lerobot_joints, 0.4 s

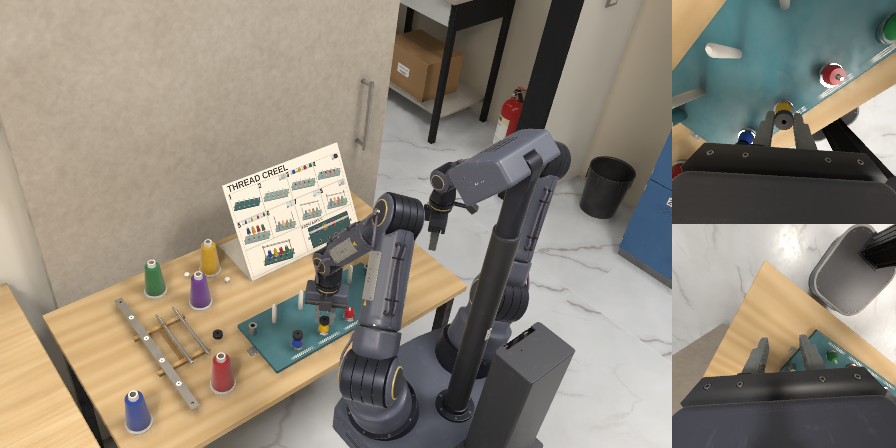R joints 27 15 14 112 -30 52 -35, 386 -333 181, 0 0 -100, -65 76 0, 44. L joints -58 61 -46 109 38 36 130, 403 41 69, 0 1 -100, -70 -72 -1, 27. Torso joints 574. Base. Camera -525 847 1436, 58 -51 -64, -62 -78 7
{"right_j1.pos": 27.4, "right_j2.pos": 15.4, "right_j3.pos": 14.4, "right_j4.pos": 112.1, "right_j5.pos": -30.2, "right_j6.pos": 52.0, "right_j7.pos": -35.2, "right_grip.pos": 40, "left_j1.pos": -57.9, "left_j2.pos": 61.2, "left_j3.pos": -45.8, "left_j4.pos": 109.4, "left_j5.pos": 37.7, "left_j6.pos": 35.8, "left_j7.pos": 129.9, "left_grip.pos": 24, "t1.pos": 574.2, "forward.pos": 0.0, "left.pos": 0.0, "turn_left.pos": 0.0}

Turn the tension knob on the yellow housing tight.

{"right_j1.pos": 27.4, "right_j2.pos": 15.4, "right_j3.pos": 14.4, "right_j4.pos": 112.1, "right_j5.pos": -30.2, "right_j6.pos": 52.1, "right_j7.pos": -35.2, "right_grip.pos": 40, "left_j1.pos": -50.5, "left_j2.pos": 55.7, "left_j3.pos": -35.4, "left_j4.pos": 109.7, "left_j5.pos": 20.7, "left_j6.pos": 31.1, "left_j7.pos": 93.5, "left_grip.pos": 11, "t1.pos": 574.0, "forward.pos": -0.1, "left.pos": 0.0, "turn_left.pos": 0.0}
